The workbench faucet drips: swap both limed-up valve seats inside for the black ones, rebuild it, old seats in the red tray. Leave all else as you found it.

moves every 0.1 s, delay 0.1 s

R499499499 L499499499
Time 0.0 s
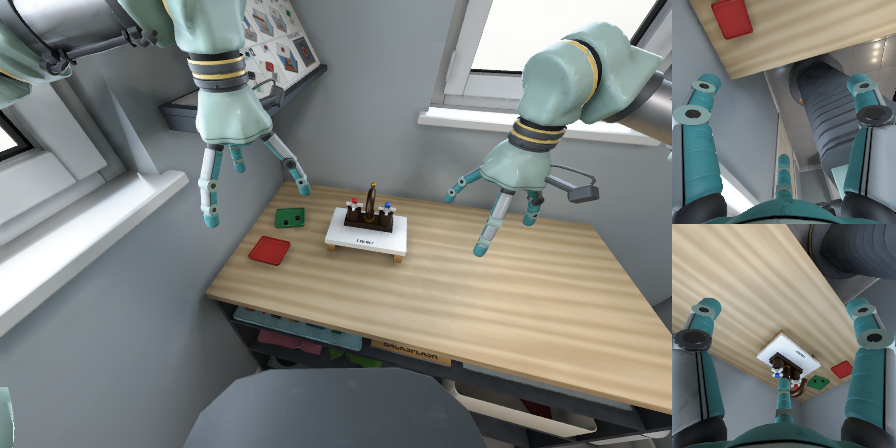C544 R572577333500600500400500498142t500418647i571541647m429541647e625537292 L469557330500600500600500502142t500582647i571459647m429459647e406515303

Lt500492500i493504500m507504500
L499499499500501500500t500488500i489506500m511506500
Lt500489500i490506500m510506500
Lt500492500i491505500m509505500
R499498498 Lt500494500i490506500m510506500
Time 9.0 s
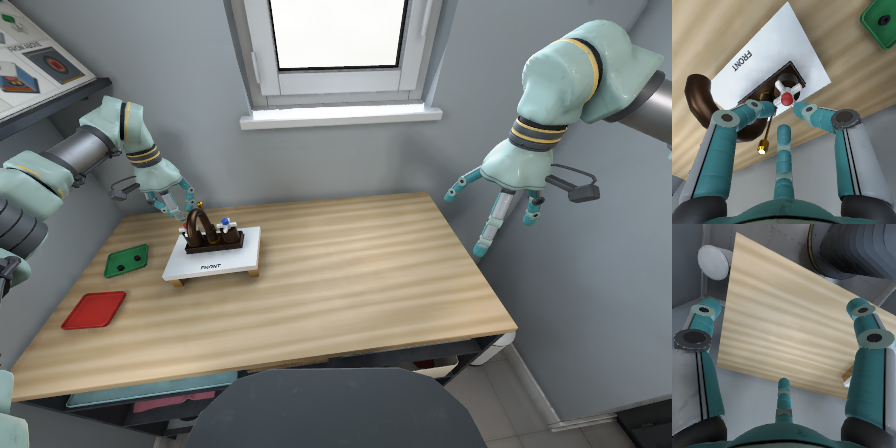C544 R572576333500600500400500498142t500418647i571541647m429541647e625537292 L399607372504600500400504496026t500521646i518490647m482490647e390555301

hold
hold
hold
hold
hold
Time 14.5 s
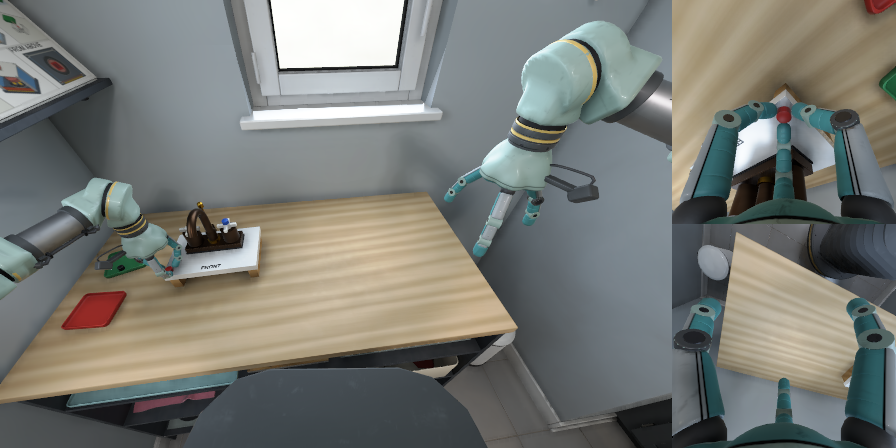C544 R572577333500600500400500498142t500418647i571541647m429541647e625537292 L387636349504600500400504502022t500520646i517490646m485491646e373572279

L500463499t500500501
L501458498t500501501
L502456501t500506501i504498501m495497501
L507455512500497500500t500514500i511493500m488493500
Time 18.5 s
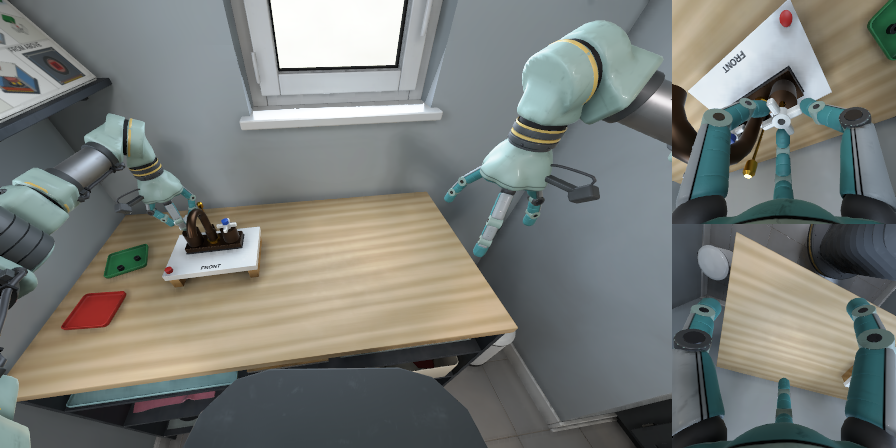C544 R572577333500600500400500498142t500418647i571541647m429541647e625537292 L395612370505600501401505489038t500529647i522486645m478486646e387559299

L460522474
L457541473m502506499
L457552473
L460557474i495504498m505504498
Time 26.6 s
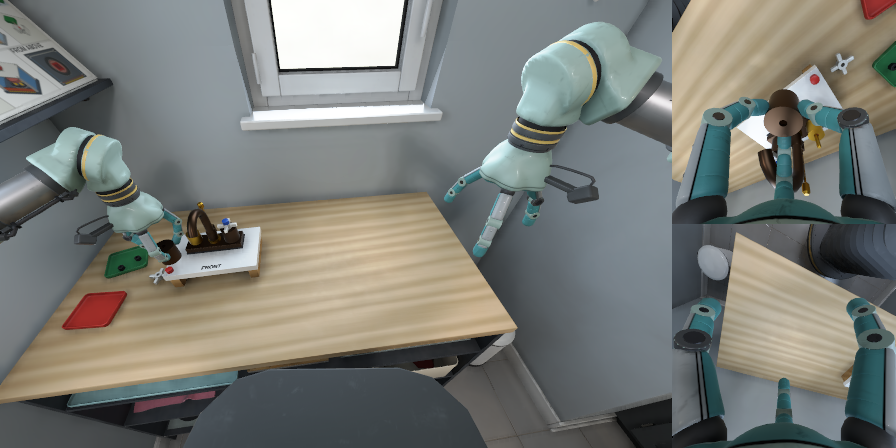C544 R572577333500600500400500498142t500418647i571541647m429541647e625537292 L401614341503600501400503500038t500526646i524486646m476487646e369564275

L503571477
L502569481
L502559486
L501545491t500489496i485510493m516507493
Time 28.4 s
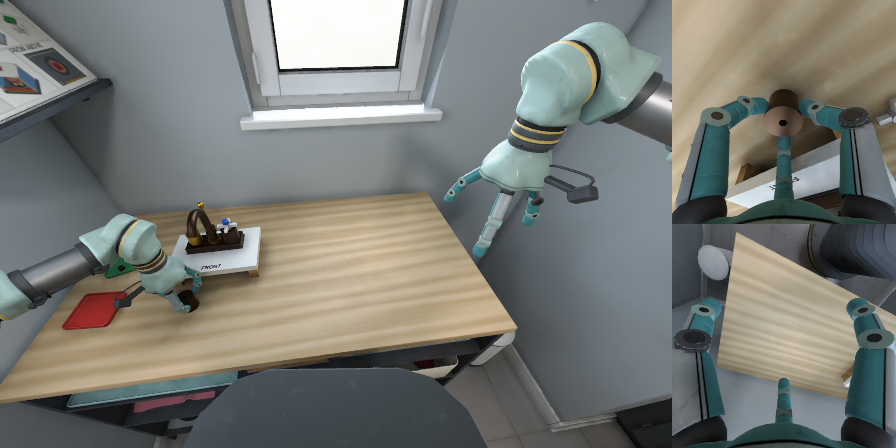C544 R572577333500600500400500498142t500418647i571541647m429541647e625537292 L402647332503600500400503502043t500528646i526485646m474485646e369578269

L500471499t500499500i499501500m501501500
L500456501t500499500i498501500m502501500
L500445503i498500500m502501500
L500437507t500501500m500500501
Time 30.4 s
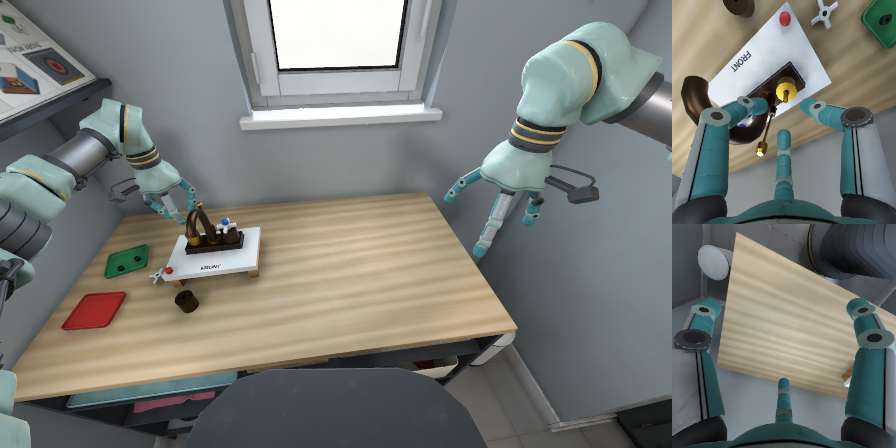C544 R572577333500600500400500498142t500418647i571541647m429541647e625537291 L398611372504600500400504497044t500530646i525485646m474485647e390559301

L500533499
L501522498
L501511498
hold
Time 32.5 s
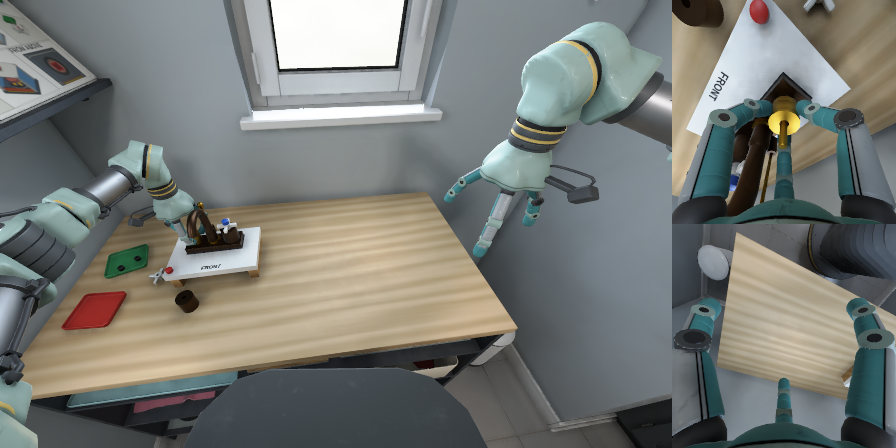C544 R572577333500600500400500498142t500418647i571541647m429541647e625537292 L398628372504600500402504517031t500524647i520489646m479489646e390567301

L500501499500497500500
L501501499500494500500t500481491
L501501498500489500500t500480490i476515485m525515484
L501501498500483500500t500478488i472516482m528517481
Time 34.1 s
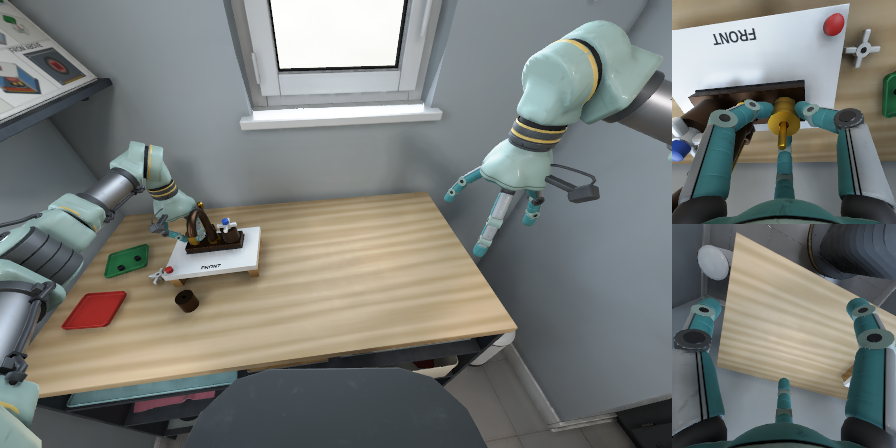C544 R572576333500600500400500498142t500418647i571541647m429541647e625537292 L398628372504600501416504445028t500522646i518488645m480490645e391571301

hold
L500499499t500480490i475513485m524516485
L500498499t500493497i491505496m509506496
L500497499500501500500t500501500i501500500m499500500
L500498498500502500500t500502500i501499500m499499500
L500498498t500502500i502498500m498499500
L500498498500502500500t500503500i503498500m497498500
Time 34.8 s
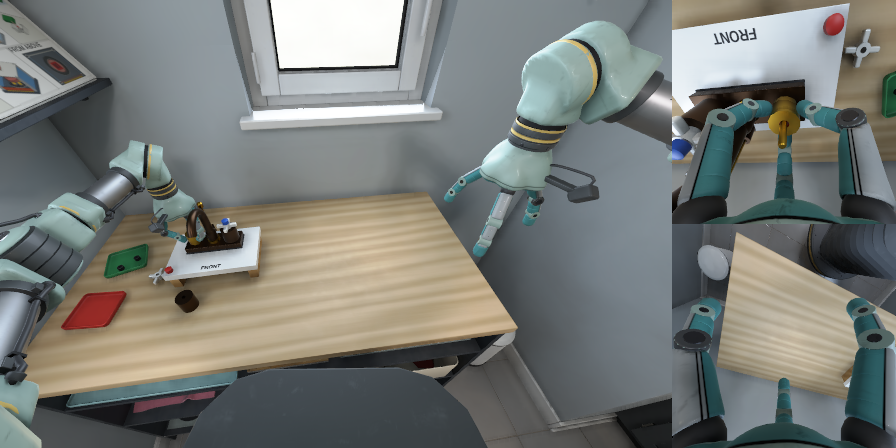C544 R572577333500600500400500498142t500418647i571541647m429541647e625537292 L398628372504600501416504446034t500525646i521487646m478489646e391571300

Lt500506500i506497500m495496500
L500498498500505500500t500504500i504498500m497497500
L500498498501522500500m498498501
L500498499502542500500i501500501
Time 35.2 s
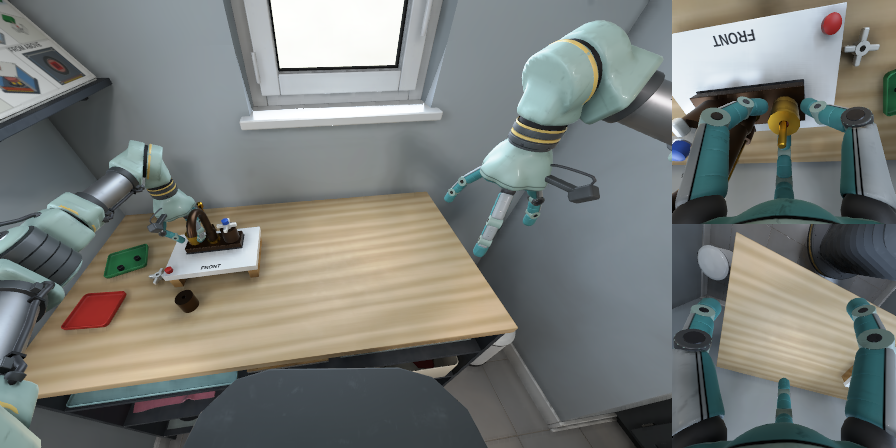C544 R572576333500600500400500498142t500418647i571541647m429541647e625537292 L398628372504600500414504448043t500530646i525485646m474486646e391570300

L500499499503558500500t500500501
L500498499503562500500t500497500i498502500m503501500
L500498499502548500500t500496500i496503500m504502500
L501498498t500495500i495503500m504502500
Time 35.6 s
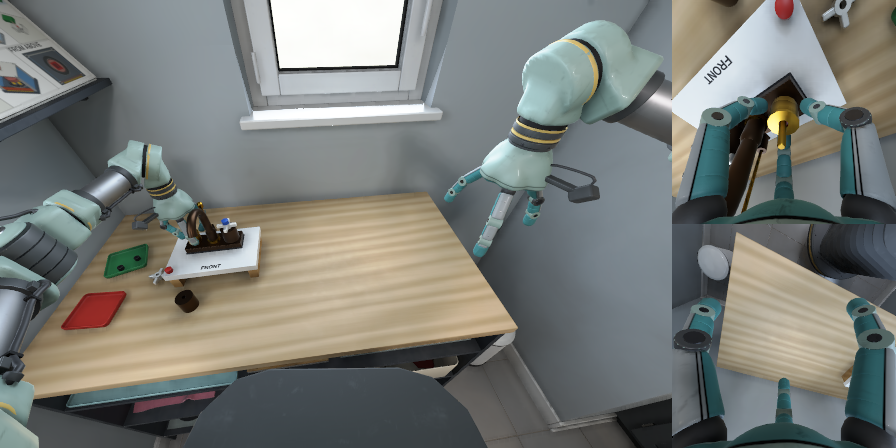C544 R572576333500600500400500498142t500418647i571541647m429541647e625537292 L398628372504600501400504507040t500528646i524486647m476486647e390568300

Lt500499500i499501500m501501500
L501499498500500500500t500496499i494503498m506503498
L500499498499478500500t500491497i489506495m512507495
L500499499498455500500i488507495m512507495
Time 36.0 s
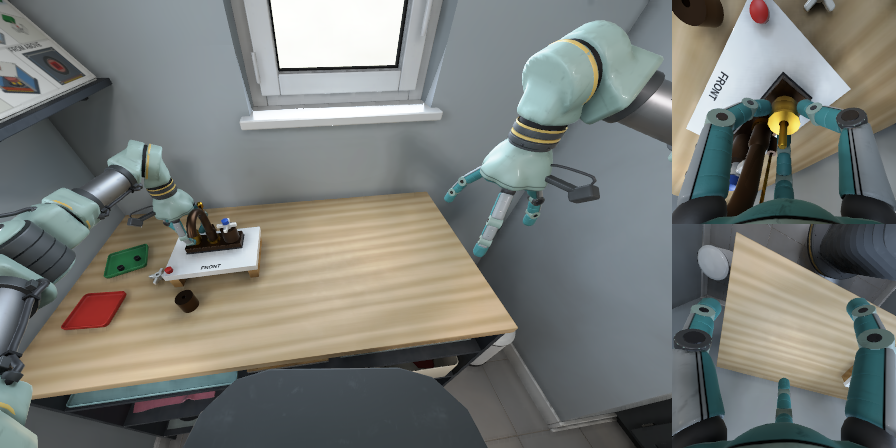C544 R572576333500600500400500498142t500418647i571541647m429541647e625537292 L398628372504600500401504516033t500525646i521488646m479488646e390568301

L500498499498437500500t500492497
L501498498498435500500t500494498i492504497m508505497
L500499498499469500500t500498499i497501499m502502499
L500499498501512500500t500501500i500499500m499500500
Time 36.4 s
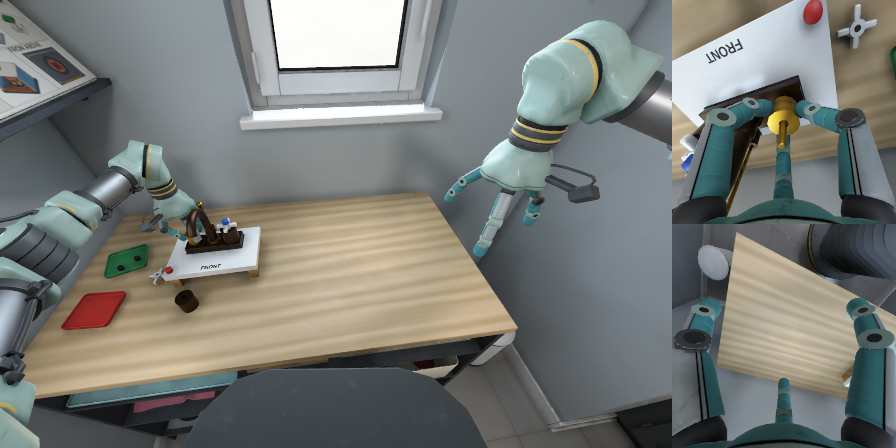C544 R572577333500600500400500498142t500418647i571541647m429541647e625537292 L398628372504600501409504460032t500524646i521489646m480487646e391569300

L500499498502549500500t500502500i502499500m498499500
L500499498503565500500t500499500i499500500m501501500
L501499499502553500500t500495499i493504498m506504498
L501499499501528500500t500491497i488507495m511507495
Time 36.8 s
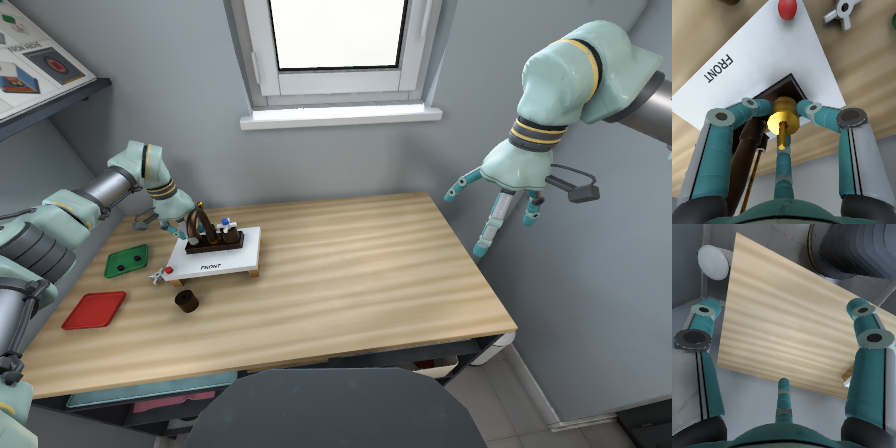C544 R572576333500600500400500498142t500418647i571541647m429541647e625537292 L398628372504600501400504499034t500525646i522488646m478487646e390568300

L501499499500491500500t500491497i488508495m513507495e506505505
L501498499498460500500t500493497i490506495m511505495
L501498498498438500500m510505496
L500498498497435500500t500495498i492503497m506504497
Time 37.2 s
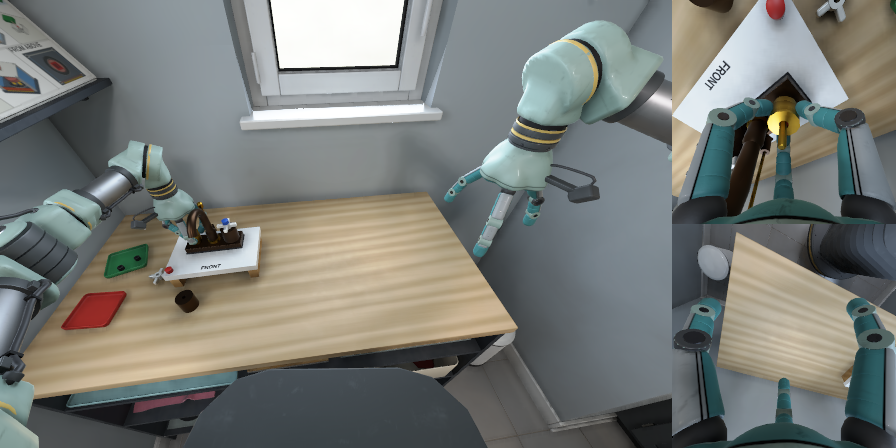C544 R572577333500600500400500498142t500418647i571541647m429541647e625537292 L398628372504600501401504484031t500524646i521490646m481488646e391569301

L500498498499469500500t500498499i497501499m502502499
L500498498501512500500t500501500i500499500m499500500
L500498498502549500500t500502500i502499500m498499500
L500498498503564500500t500500501i498500500m500501500
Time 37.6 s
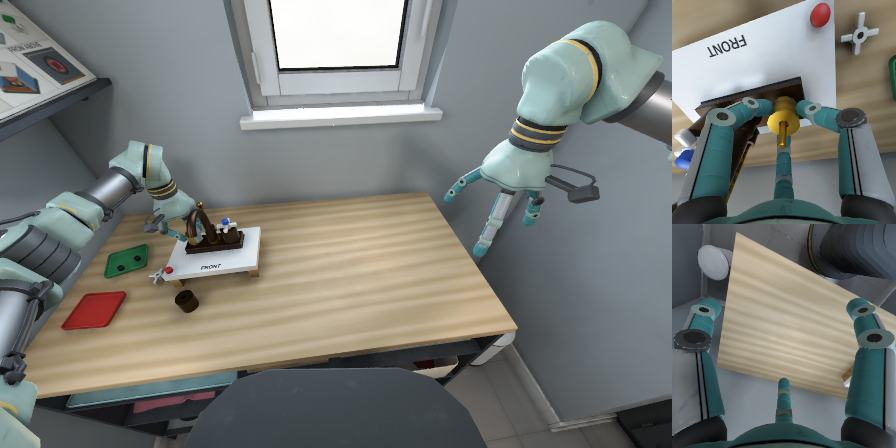C544 R572577333500600500400500498142t500418647i571541647m429541647e625537292 L398628372504600501404504473034t500525646i522488646m478488646e391569300

L500499498502552500500t500496499i494504498m506503498
L500499498501528500500t500492497i489506495m511506496
L501499499500492500500t500490496i486508494m514507494
L500498499499460500500i488508494
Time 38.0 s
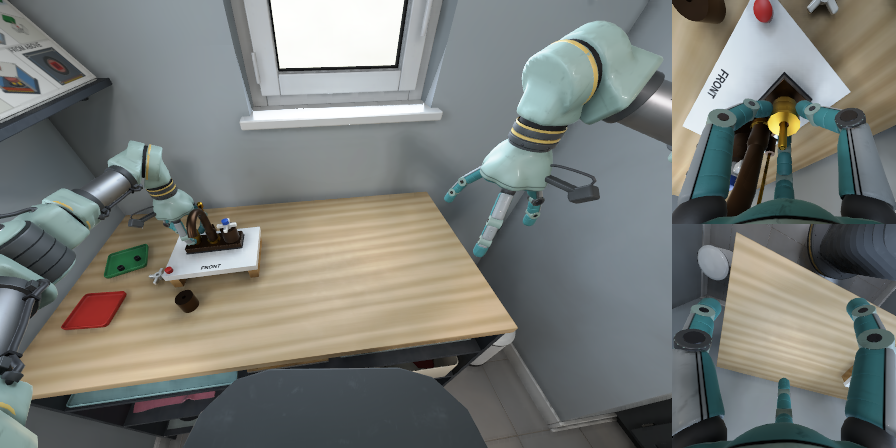C544 R572577333500600500400500498142t500418647i571541647m429541647e625537292 L398628372504600500401504512030t500523646i520489646m480489645e390568300

L501498499498438500500
L500498498497435500500t500493497i490505496m509505496
L500498498499469500500t500498499i496501499m503502499
L500498498500512500500t500501500i500499500m499500500
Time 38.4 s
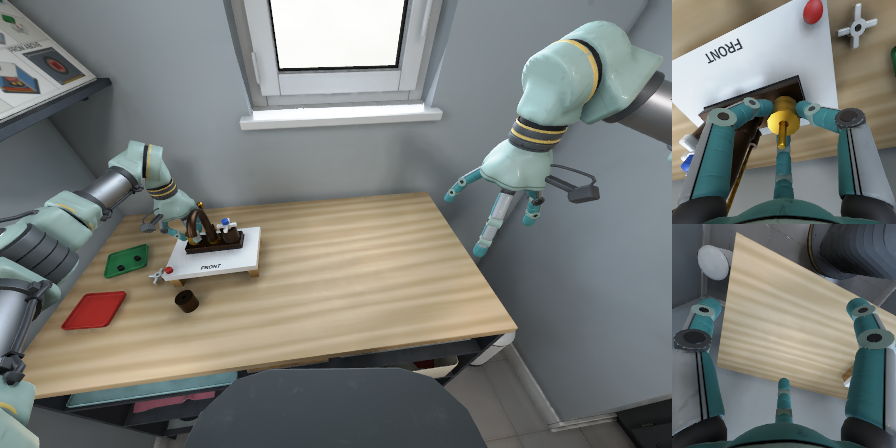C544 R572577333500600500400500498142t500418647i571541647m429541647e625537292 L398628372504600501410504456031t500524646i521489646m481488645e391569300

L500498498502549500500t500502500i501499500m498499500e504498504
L500498498503564500500t500500501i498500499m501500500
L501499498502552500500t500495499i493505497m507503498
L500499498501528500500t500490497i487508495m513507495
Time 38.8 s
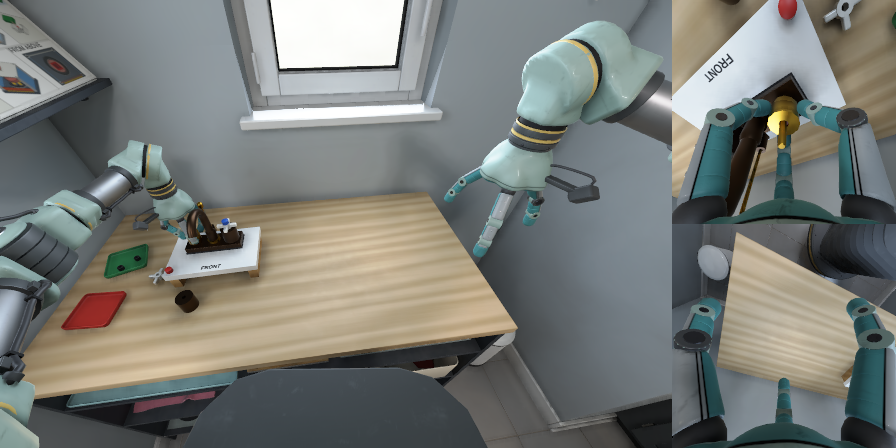C544 R572577333500600500400500498142t500418647i571541647m429541647e625537292 L398628372505600501400504506032t500525646i520488646m479488646e390569300

L500499499500492500500t500488495i485509493m516509493
L500499499499460500500m515508493
L500499499498438500500t500491496i487508494m513507494
L500499498497435500500t500494497i490505496m509505496
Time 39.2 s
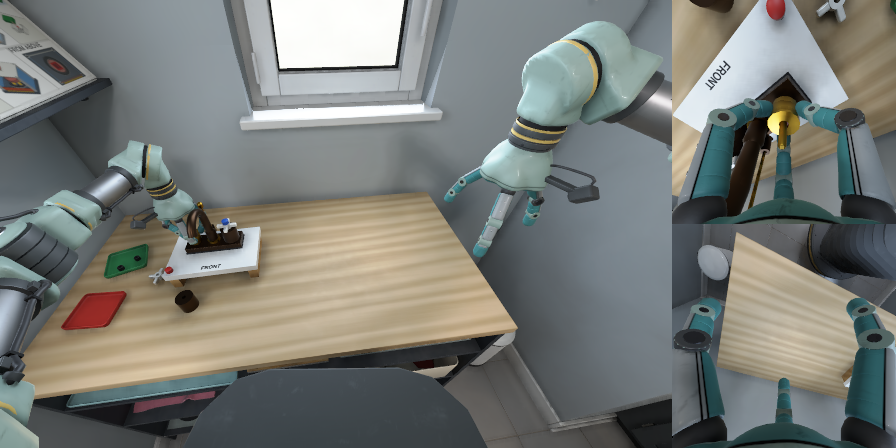C544 R572577333500600500400500498142t500418647i571541647m429541647e625537292 L398628372504600501400504493030t500523646i520489646m481488645e391569300

L500498498499469500500t500498499i496502499m503502499
L500499498500512500500t500501500i500499500m499500500
L500499498502549500500t500502500i501499500m498499500
L500499498503564500500t500500501i498501500m501501500
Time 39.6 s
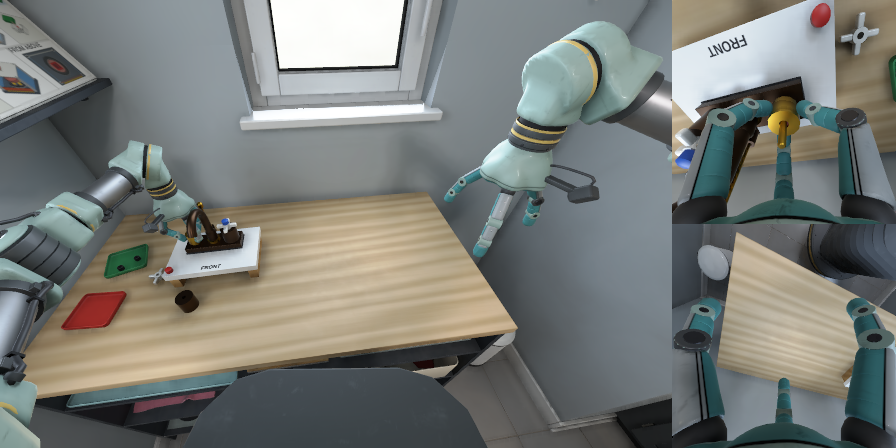C544 R572577333500600500400500498142t500418647i571541647m429541647e625537292 L398628372504600501406504465033t500525646i521488646m479488646e391570300

L500498499503552500500t500495498i492505497m508504497
L500498498502532500500t500490496i487508494m514507494
Lt500489495i485510492m516508493
hold
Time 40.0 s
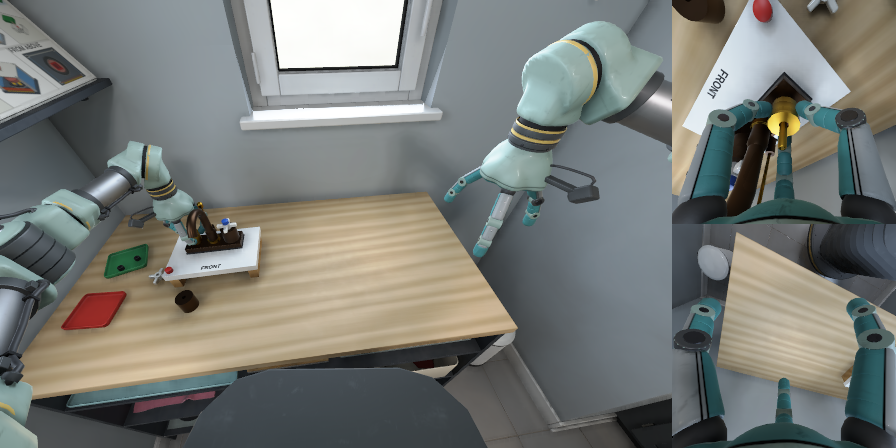C544 R572577333500600500400500498142t500418647i571541647m429541647e625537292 L398628372505600501401504516030t500523645i519487646m480489646e390568300

hold
hold
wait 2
L501498499499477500500
L500498499498455500500
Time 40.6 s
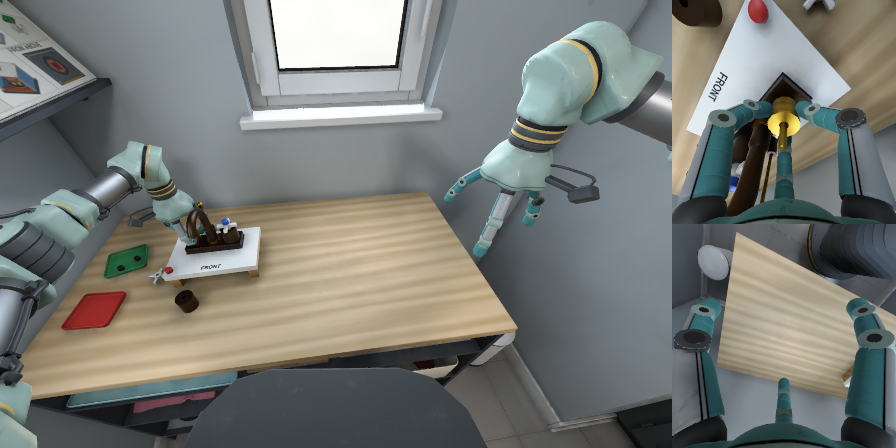C544 R572577333500600500400500498142t500418647i571541647m429541647e625537291 L398628372505600501402504518030t500523645i519488646m480489646e390568300

L500498499497435500500
L500498498497434500500t500492497i488507495m511505495
L500497498499468500500t500497499i496502498m504502498
L500497498500512500500t500501500i500499500m499500500
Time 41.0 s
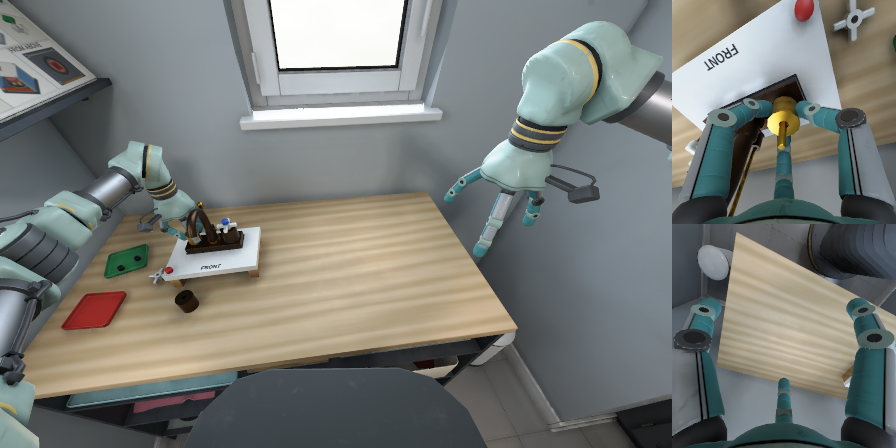C544 R572577333500600500400500498142t500418647i571541647m429541647e625537292 L398628372504600501409504460030t500523645i520488646m481489645e391570300

L501497498502549500500t500502500i501499500m498499500
L501497498503565500500t500500501i499502499m501500500
L501497498502552500500t500495499i492506497m508503498
L501498498501528500500t500489496i486509493m514508494
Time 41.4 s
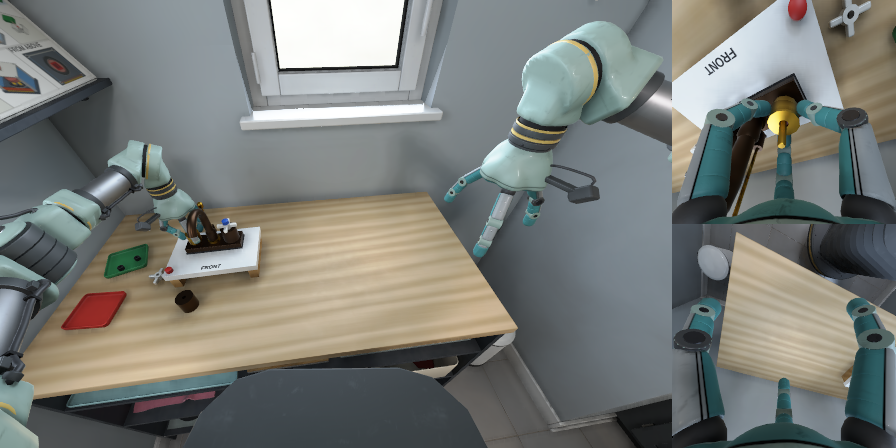C544 R572577333500600500400500498142t500418647i571541647m429541647e625537292 L398628372504600501401504490034t500525646i521487646m478488646e390568300

L500498499500491500500t500488495i484510493m516509493e505505503
L500498499499460500500i486509493m515508493
L500498498498438500500
L500498498497435500500t500492497i489506495m510506495
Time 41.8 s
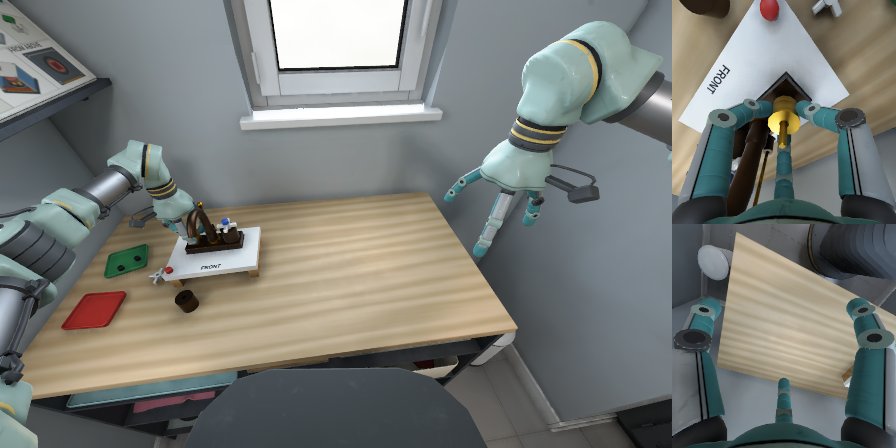C544 R572577333500600500400500498142t500418647i571541647m429541647e625537292 L398627372504600501400505493030t500524646i520489646m480489646e390569300

L500498498498469500500t500497499i496502499m503502499
L500498498500512500500t500501500i501500500m499500500
L500498498502549500500t500502500i502499500m498499500
L500498498503564500500t500499500i499502500m502500500
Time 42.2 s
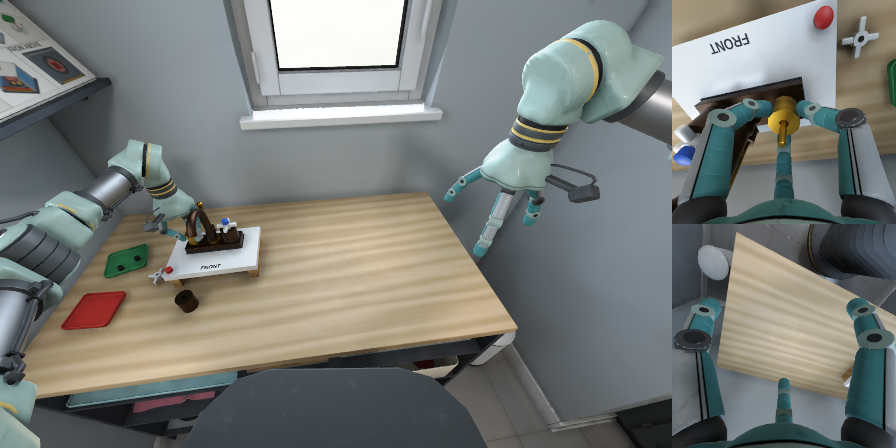C544 R572576333500600500400500498142t500418647i571541647m429541647e625537292 L398627372504600500406504465033t500525646i521488646m479489646e391569300

L500498499503553500500t500495499i493504498m508503498
L500499498502528500500t500491497i488507495m512506495
L501499499500492500500m512506495
L501498498498460500500i490507496m510505496
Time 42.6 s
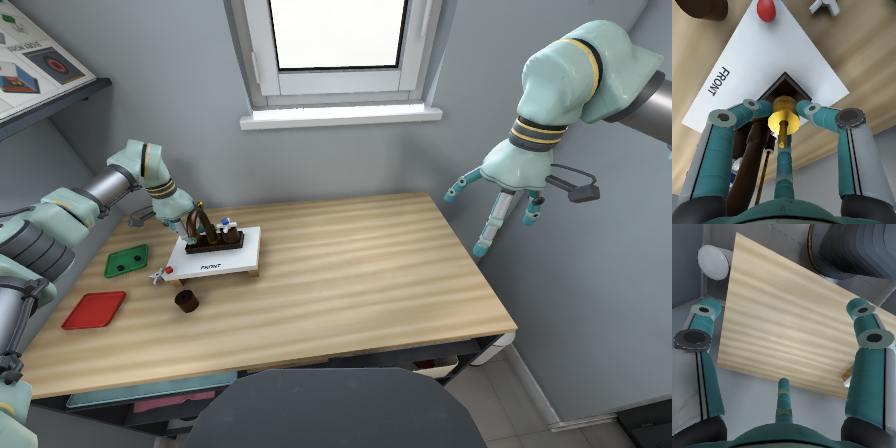C544 R572576333500600500400500498142t500418647i571541647m429541647e625537292 L398627372505600501401504514031t500524646i520488646m479489646e390567300

L501498499497438500500t500494498i491506496
L501498498497435500500t500496498i493504497m507504497
L500498498499469500500t500498499i497501499m502501499
L500498498501512500500t500501500i500499500m499500500
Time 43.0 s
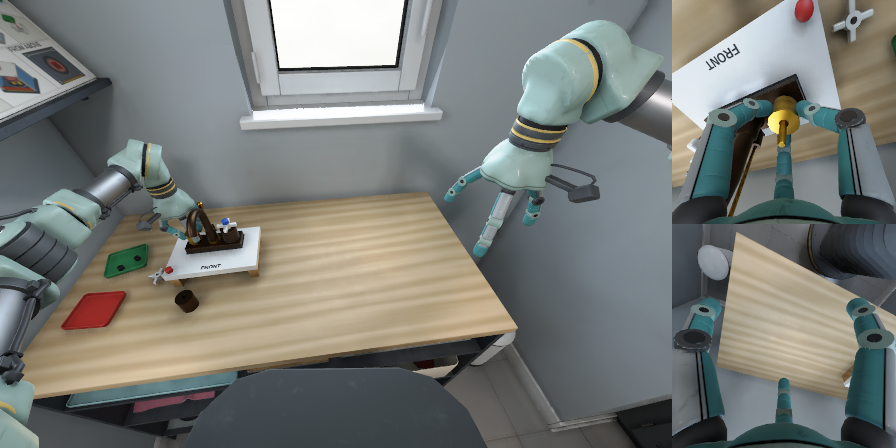C544 R572576333500600500400500498142t500418647i571541647m429541647e625537292 L398627372504600501406504467031t500524646i520488646m480489646e391569300

L500498498502549500500t500502500i502499500m498499500
L500498498503564500500t500500501i499502500m502500500
L500499498502552500500t500496499i493505498m507503498
L500499499502528500500t500491497i488507495m512506495
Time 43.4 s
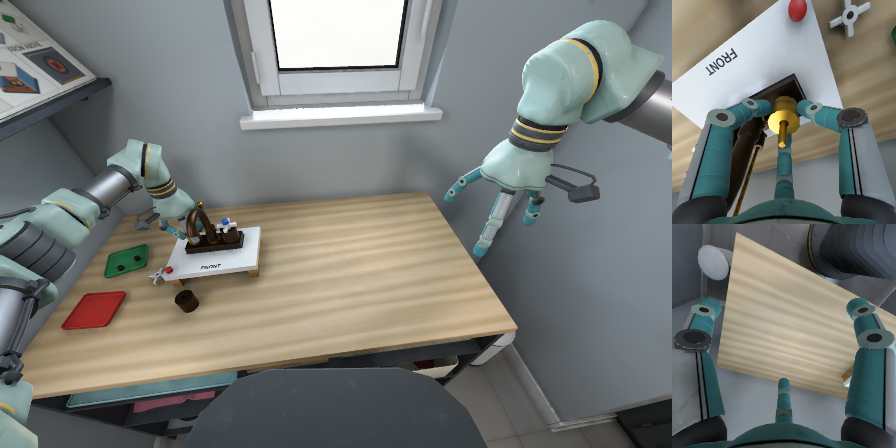C544 R572576333500600500400500498142t500418647i571541647m429541647e625537292 L398627372505600501400505499034t500526646i521488647m478488646e390567300

L501499499500492500500t500491496i487508494m513507494e506506504
L500499499499460500500t500492497i490507495m511505495
L501498499497438500500t500494498m510505496
L500498498497435500500t500495498i492505496m507504497
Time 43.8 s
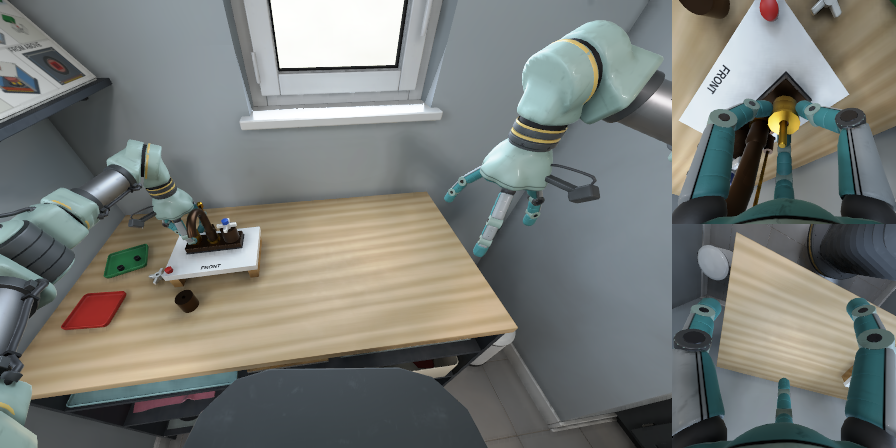C544 R572576333500600500400500498142t500418647i571541647m429541647e625537292 L398627372505600501400505493031t500524646i520489646m480489646e391569300

L500498498498469500500t500498499i497501499m502502499
L500498498501512500500t500501500i500499500m499500500
L500498498502549500500t500502500i501499500m498499500
L500498498503564500500t500499500i498502499m501500500
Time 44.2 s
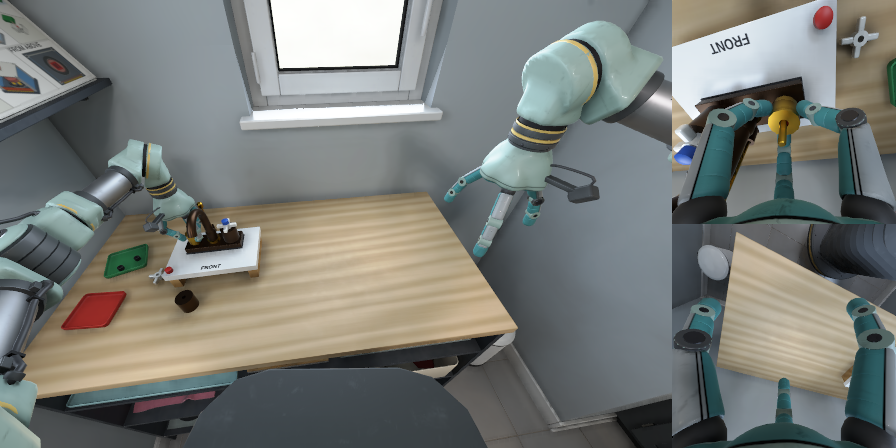C544 R572577333500600500400500498142t500418647i571541647m429541647e625537291 L398627372504600500409504459033t500525646i521488646m479489646e391570300

L500499498502552500500t500495499i493505497m507503498
L500499498501528500500t500490497i487508494m513507495
L500499499500492500500t500488496i484510493m516508493
L500499499499460500500i485510493
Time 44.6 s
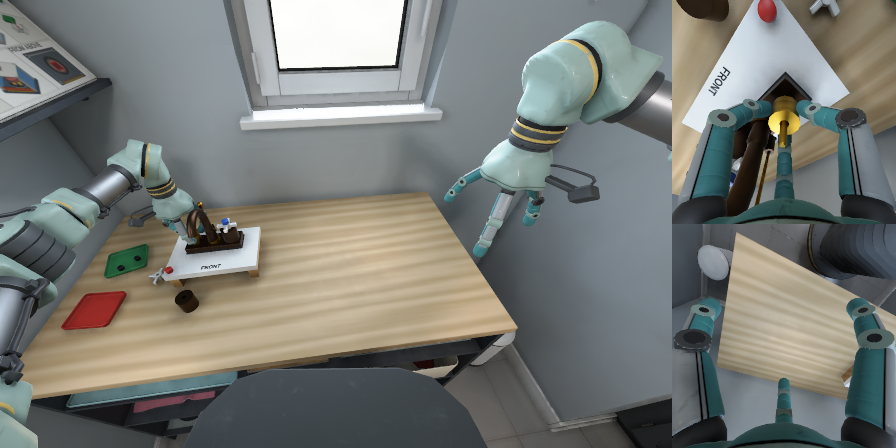C544 R572577333500600500400500498142t500418647i571541647m429541647e625537292 L398627372505600500401504514031t500524646i519488646m479489646e390567301

L501499499498438500500t500490496i487509494m514507494
L501499498497435500500t500493497i490506495m509506496
L500499498499469500500t500498499i496501499m503503499
L500498498500512500500t500501500i500499500m499500500
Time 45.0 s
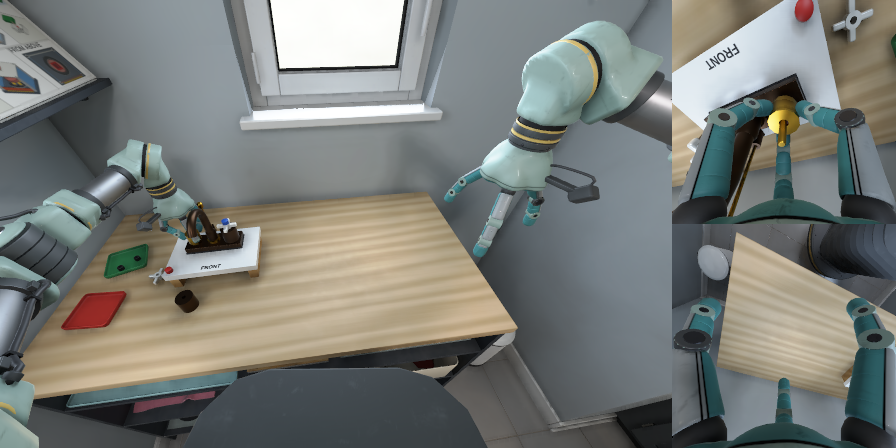C544 R572577333500600500400500498142t500418647i571541647m429541647e625537292 L398627372504600501406504467031t500524646i520489646m480488646e391569300

L500498498502549500500t500502500i501498500m497499500
L500498498503564500500t500499500i498501499m501501500
L500499498503552500500t500494498i491506496m508505497
L500498499502528500500t500489496i486509494m514508494
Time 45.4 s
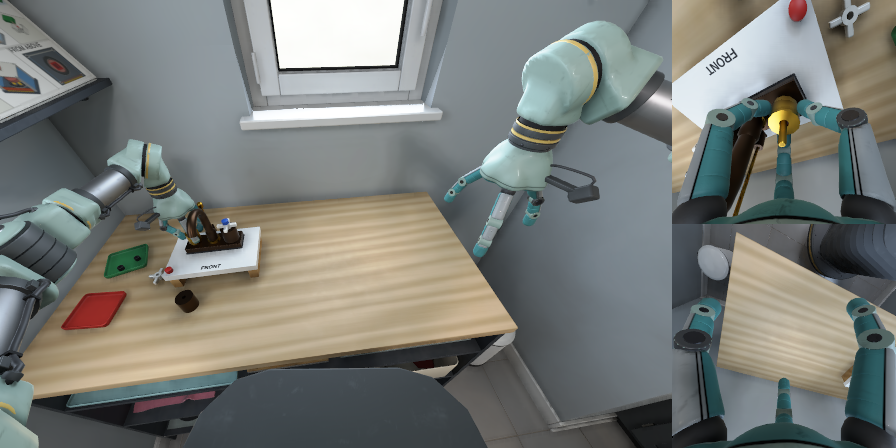C544 R572577333500600500400500498142t500418647i571541647m429541647e625537292 L398627372504600500401504490034t500526646i521487646m478487646e390568300

L501498499500492500500t500488495i484510492m517509492
L501498499498460500500m516508493e507508503
L501498499497438500500t500490496i486509493m515507493
L500498498497435500500t500493498i489506496m510506496
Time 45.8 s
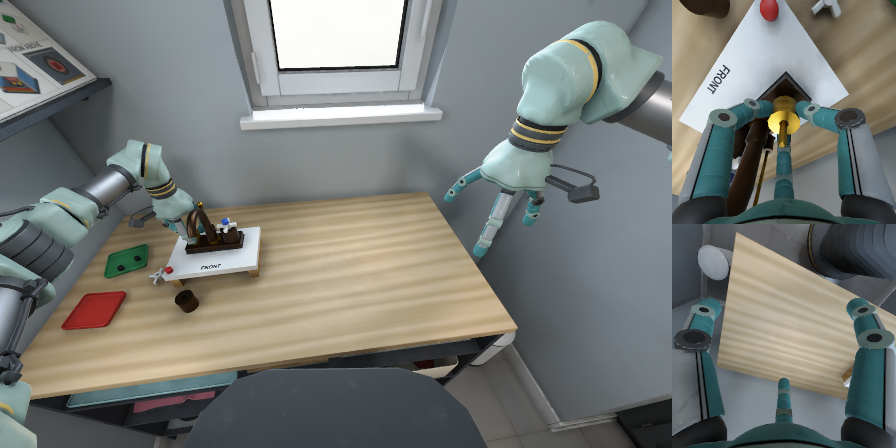C544 R572577333500600500400500498142t500418647i571541647m429541647e625537292 L398627372504600501400504493030t500523646i520489646m481489646e391568300

L500498498499469500500t500497499i496501499m503502499
L500498498501512500500t500501500i500499500m499500500
L500498498502549500500t500502500i501498500m498499500
L500498498503565500500t500500501i500499500m500500501
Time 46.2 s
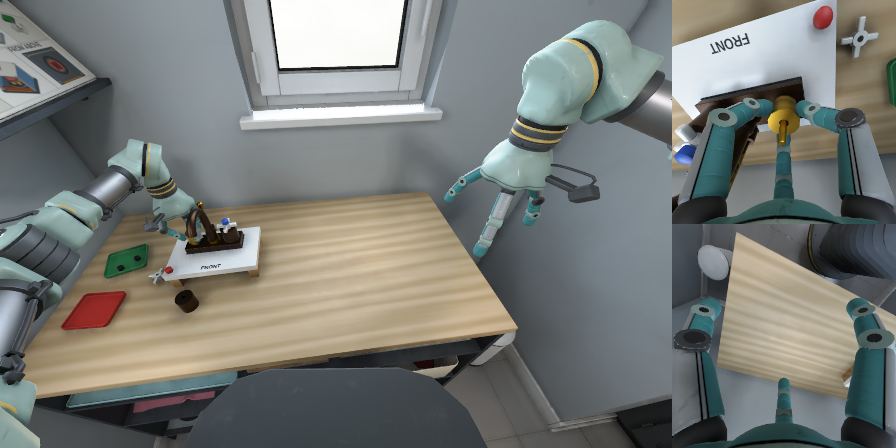C544 R572576333500600500400500498142t500418647i571541647m429541647e625537292 L398627372504600501406504465033t500525646i521488646m479488646e391569300

L500499498502553500500t500497500i496503499m505502499
Lt500492497i489507495m511506495
Lt500488495i484510492m516509492
Lt500492497i489507495m512506495
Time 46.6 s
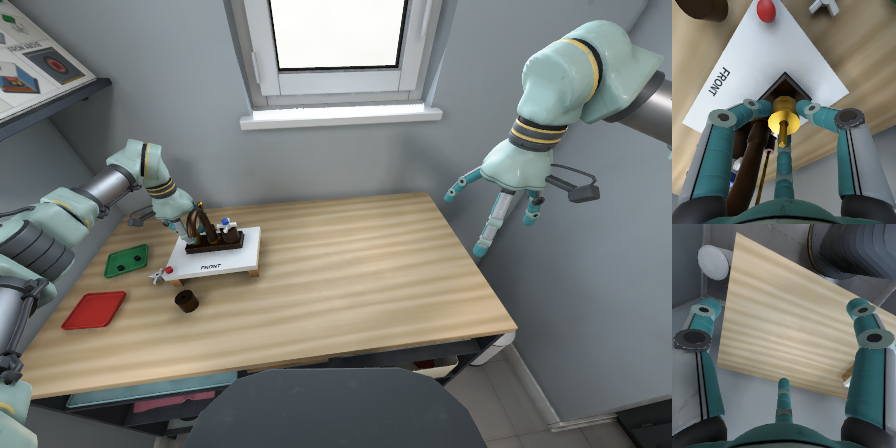C544 R572576333500600500400500498142t500418647i571541647m429541647e625537292 L398627372505600500401504516030t500523646i519488646m479489646e390567300

Lt500494498i491506496m510504496
Lt500495498i492505497m509504497
Li493505497
Lt500496498m508503497
L501498499500496500500i494504497
L501498499500477500500i494504498
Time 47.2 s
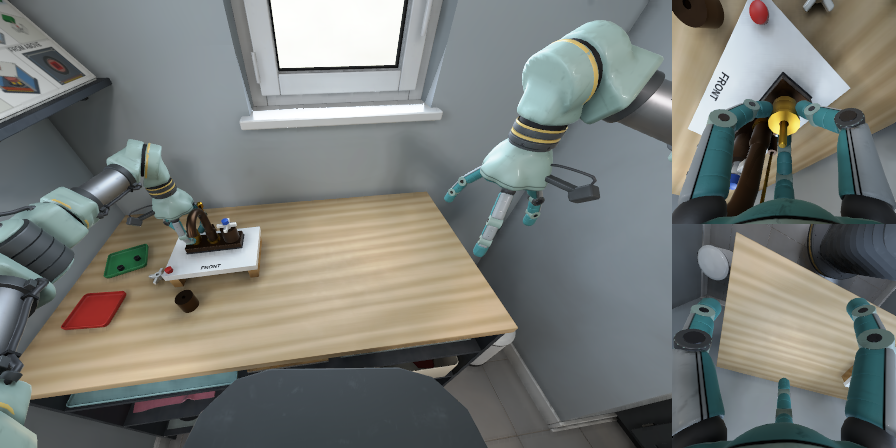C544 R572576333500600500400500498142t500418647i571541647m429541647e625537292 L398627372505600500402504518031t500524646i519488646m479489646e390567300

L501498499499455500500
L500498498498437500500t500496499m507503498
L500498498497435500500i494502498m505503498
L500498498498469500500t500499499i498501499m501501499
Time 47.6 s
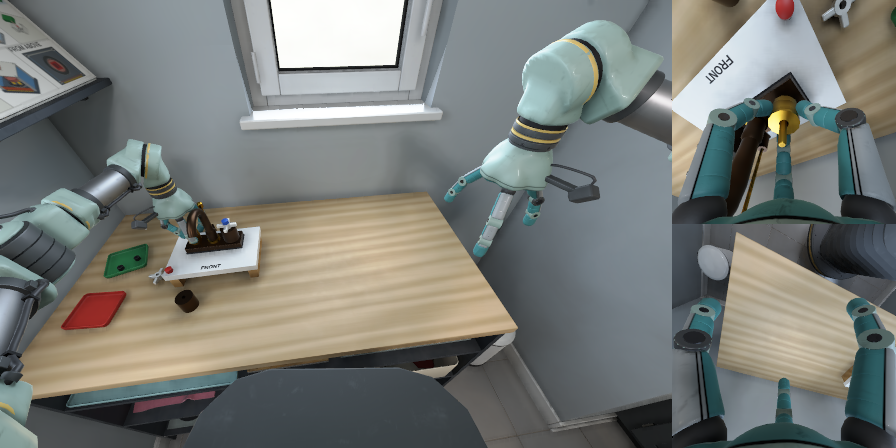C544 R572576333500600500400500498142t500418647i571541647m429541647e625537292 L398627372504600501401504484031t500524646i520489646m480488646e390568300

L501499498500512500500t500501500i501500500m499500500
L501499498502549500500t500502500i502499500m498499500
L500499498503564500500t500500501i498500500m501501500
L500498498503552500500t500496499i493503498m506503498
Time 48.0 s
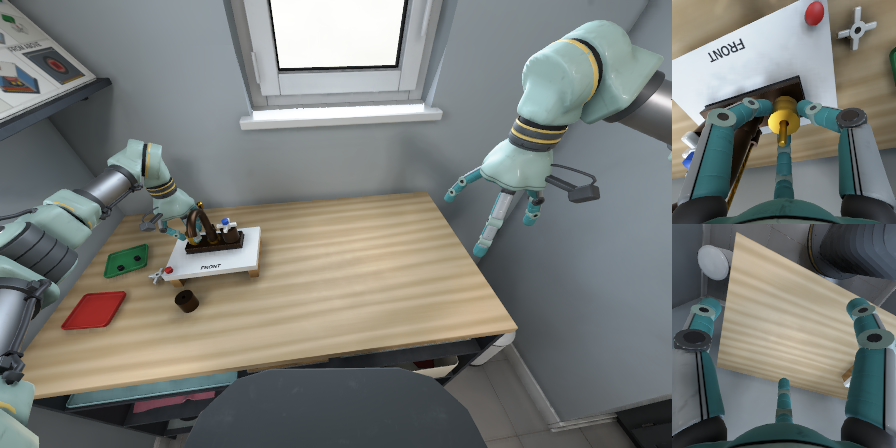C544 R572576333500600500400500498142t500418647i571541647m429541647e625537292 L398627372504600500402504481035t500526646i522488647m478487646e390568300

L500498499502528500500t500491497i488506495m512506495
L501498499500491500500i489507495m512506495
L501498499498460500500t500494498i492507496m510504496
L501498499497438500500t500495498i493506497m508503497e508509504
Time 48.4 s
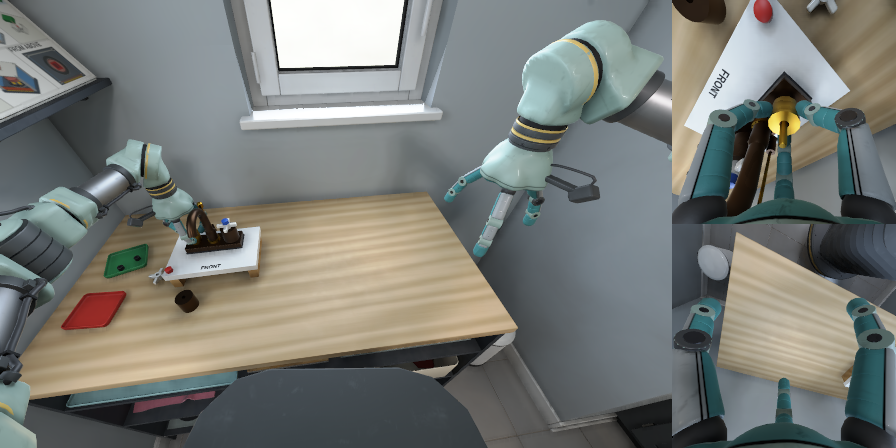C544 R572576333500600500400500498142t500418647i571541647m429541647e625537292 L398627372505600501400504507030t500524646i520489646m480488646e390567300

L500498498497435500500t500496499i494503498m505503498
L500498498499469500500t500499499i498501499m502501499
L500498498501512500500t500501500i500499500m499500500
L500498498502549500500t500502500i501499500m498499500
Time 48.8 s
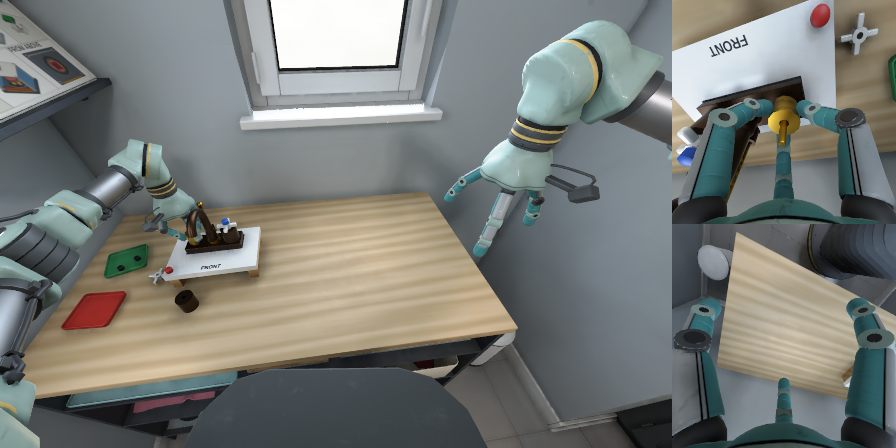C544 R572577333500600500400500498142t500418647i571541647m429541647e625537291 L398627372504600501410504456032t500525646i521489647m480488646e391569300

L500498498503565500500t500499500i498501499m501501500
L500498498502553500500t500496499i493504498m506503498
L500499499502528500500t500492497i489507495m511506496
L500499499500491500500t500491497i488507495m512507495
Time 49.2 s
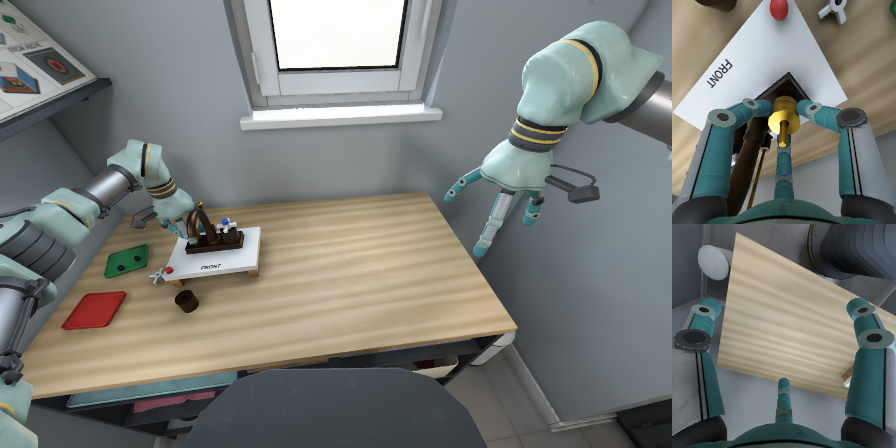C544 R572577333500600500400500498142t500418647i571541647m429541647e625537292 L398627372505600500400504506033t500525646i520488646m479488646e390567300

L500498499499460500500t500493497i490507495m511505495
L500498498497438500500t500494498i490506496m509505496
L501498498497435500500t500496498i493504497m506504497
L501498498499469500500t500498499i497501499m502501499
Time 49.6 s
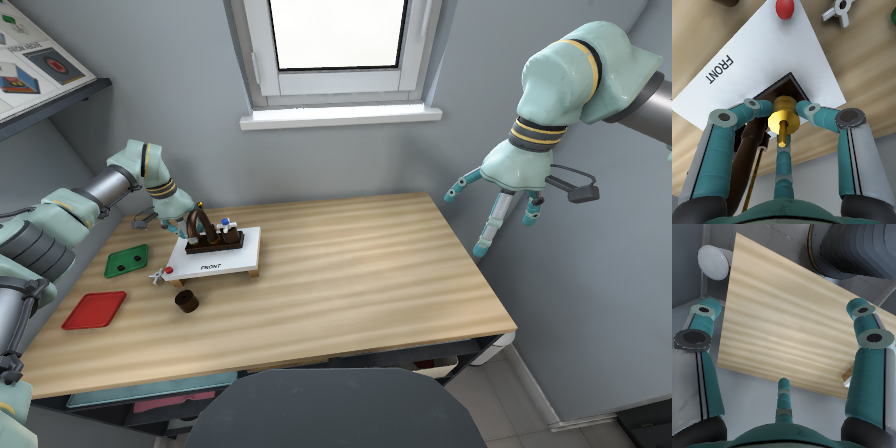C544 R572577333500600500400500498142t500418647i571541647m429541647e625537292 L398627372504600501401504484031t500524646i520489646m480488646e390568300

L500498498501512500500t500501500i500499500m499500500e504503503
L500498498502549500500t500502500i502499500m498499500
L500499498503564500500t500501500i498501499m501500500
L501499499502552500500t500496499i493505497m506503498
